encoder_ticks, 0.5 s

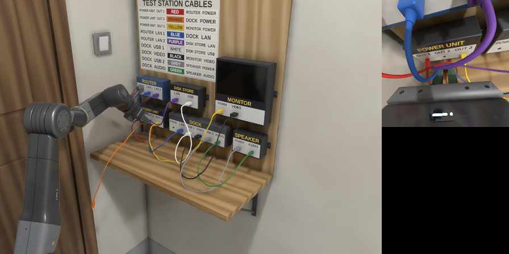R joints -29 32 57 -20 48 39, 729 237 910, 71 10 -70, 1 -99 -13, 11. Torso joints 125. Base. Camera -201 -777 1426, 72 58 -37, 63 -78 0
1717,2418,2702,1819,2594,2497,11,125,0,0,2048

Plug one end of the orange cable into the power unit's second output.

1723,2435,2680,1819,2589,2500,0,125,0,0,2048
